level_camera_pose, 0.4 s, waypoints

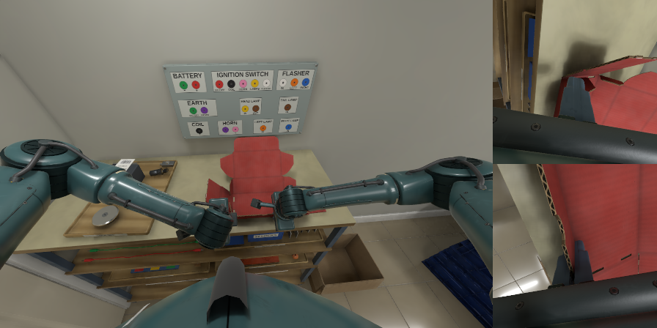R 105 537 329, -4 92 39, -7 -39 92, 3. L -74 476 289, -6 80 60, -7 -60 80, 0. Base. Camera 553, 0 66 75, 100 0 0
R526634332496592539493461592003 L481619322494580560493440580000 B500500500

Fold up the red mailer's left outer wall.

R526635333499600510491490599000 L485612320496591540492460591000
